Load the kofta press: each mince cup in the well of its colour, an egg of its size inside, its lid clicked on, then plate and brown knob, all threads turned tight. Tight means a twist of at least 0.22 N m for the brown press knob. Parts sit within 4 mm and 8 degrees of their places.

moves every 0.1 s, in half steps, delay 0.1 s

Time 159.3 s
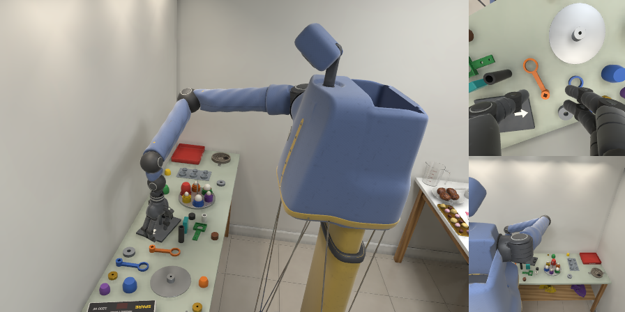C527 R433768558501600501447501415065t500455676i515543678m485543678e457642658

R454500404498480501500e474502407
R457502405498480501500e478504405
R459502404499480503500e481506399
R462506402499480503500e486506400
R469516405499482503500e491514396
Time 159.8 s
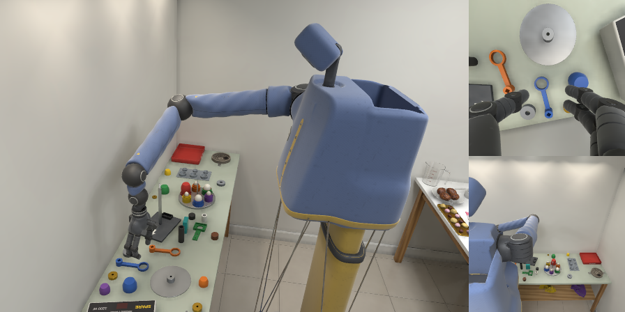C527 R421769532501600500464501407065t500455676i515543678m485543678e450641630

R472528412499484503500e496518402
R479536425499486503500e502526412
R488536445501488502500
R495524466
R499514482498498501500
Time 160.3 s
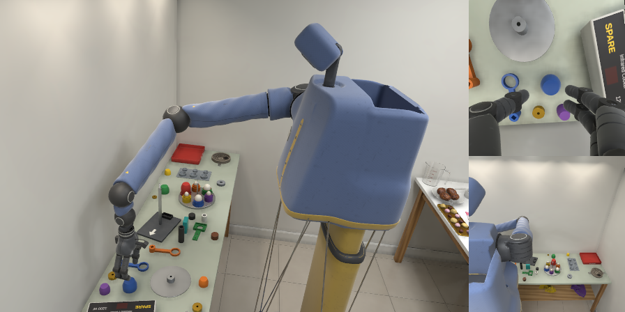C527 R414778512501600501477501403065t500455676i515543678m485543678e449646605

R499504494498498501500
hold
hold
hold
hold
R503528501499500503500
